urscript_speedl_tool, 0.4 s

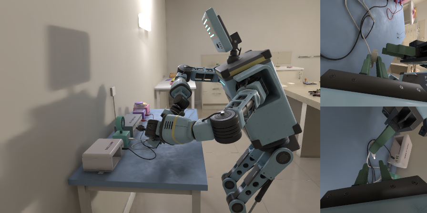R -9 421 1093, -56 72 -41, -59 -70 -41, 30. L -13 440 1039, 13 59 80, 59 -69 42, 16. Base. Camera 519, -1 24 97, 100 4 0

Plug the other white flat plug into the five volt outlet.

speedl(in_tool([-0.129, -0.123, -0.124, 0.29, -0.02, 0.42]), a=5) # right
rq_move(185) # right
speedl(in_tool([-0.002, 0.003, -0.001, 0.12, -0.30, 0.47]), a=5) # left
rq_move(255) # left
set_base([0.000, 0.000, 0.000])
